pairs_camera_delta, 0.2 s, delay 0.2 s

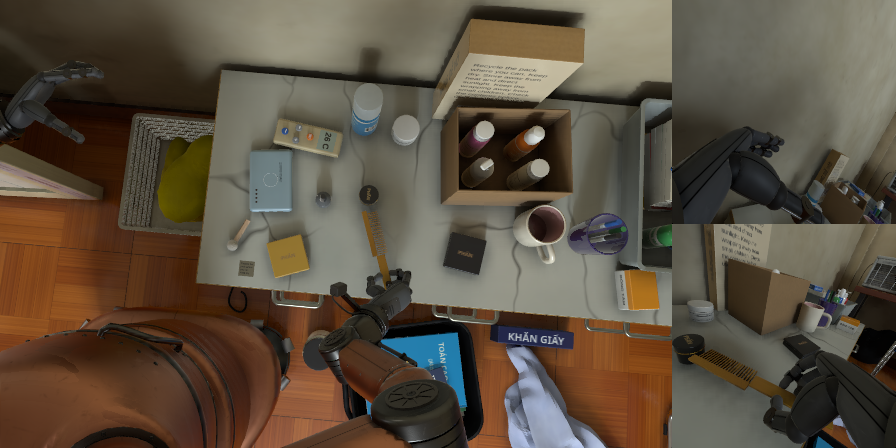R 96 93 1045, -11 -44 89, 97 -23 1, 6, tips 15 25 91, 16 49 92, 5 37 54, -8 35 48. L -373 -177 813, 97 24 4, -25 97 6, 81, tips 13 10 103, 18 -89 104, 3 -89 105, -11 -90 102. Camera 1079, 0 -12 -99

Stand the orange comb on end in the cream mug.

R: position x=+19 y=-6 z=-42 rotation rx=-6.9 ry=+10.2 rz=-11.2 grip=-2 thumb thumb_x=-1 thumb_y=+1 thumb_z=-1 index index_x=+0 index_y=-4 index_z=-2 middle middle_x=+0 middle_y=+0 middle_z=+1 ring ring_x=+0 ring_y=+0 ring_z=+1 | L: position x=+0 y=+0 z=+0
